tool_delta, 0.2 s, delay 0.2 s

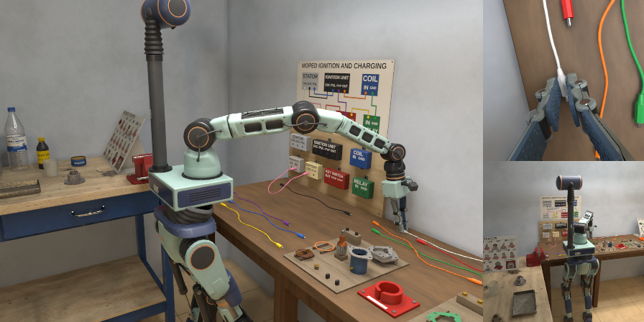R 592 575 1277, 19 98 -9, -81 10 -57, 11. Base. Camera 599, 0 25 97, 100 0 0

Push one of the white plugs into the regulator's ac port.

R495506482499499500489 B500500500
